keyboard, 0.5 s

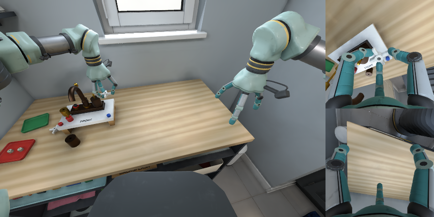R 277 308 333, 0 100 0, -100 0 -1, 142, tips 0 -82 147, 71 41 147, -71 41 147. L -287 353 485, -3 100 0, 97 3 24, 37, tips 0 30 147, 21 -13 145, -21 -13 146. Base. Camera 510, 0 69 72, 100 0 0

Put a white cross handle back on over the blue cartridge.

R> a1 L> a39 r8 s4 x15 index 1 1 0 middle -1 0 0
